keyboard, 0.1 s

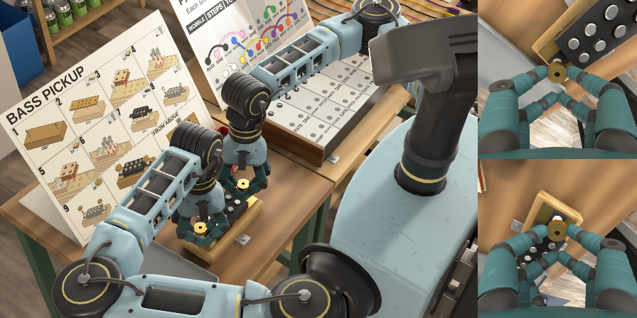R 20 938 793, -1 99 -13, 100 0 -9, 20, tips 19 -18 130, 19 18 131, -19 6 127, -19 -6 127. L -56 940 684, 1 100 -6, 98 0 21, 19, tips 19 17 130, 19 -18 131, -19 -6 127, -19 6 127. Base. Camera 1016, 1 73 68, 100 -1 0

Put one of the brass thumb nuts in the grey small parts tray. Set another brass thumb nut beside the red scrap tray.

R> d2 r1 w2 q12 x15 L> d3 w2 q12 l1 x15
